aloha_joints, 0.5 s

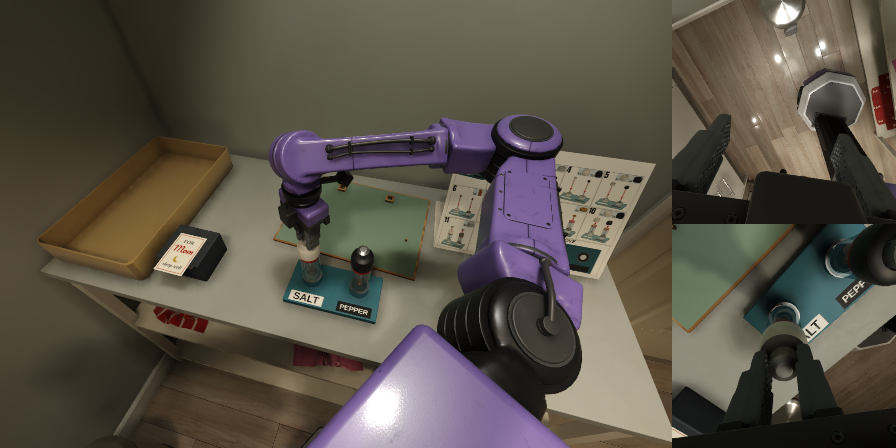R joints 106 71 75 122 -53 -105 -3, 426 -272 188, 0 0 -100, -100 6 0, 25. L joints 170 -17 -49 100 52 -104 -17, 364 434 458, 0 0 -100, 0 -100 0, 94. Torso joints 829. Base. Head -43 50. Camera 106 -53 681, 47 -45 -76, -69 -73 0
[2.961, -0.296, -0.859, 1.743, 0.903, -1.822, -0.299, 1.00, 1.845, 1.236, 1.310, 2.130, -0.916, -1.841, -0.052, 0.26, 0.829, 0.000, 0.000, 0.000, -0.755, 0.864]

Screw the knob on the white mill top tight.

[2.960, -0.295, -0.859, 1.741, 0.903, -1.824, -0.297, 1.00, 1.964, 1.224, 1.182, 2.128, -0.910, -1.789, 1.244, 0.15, 0.828, 0.000, 0.000, 0.000, -0.755, 0.864]
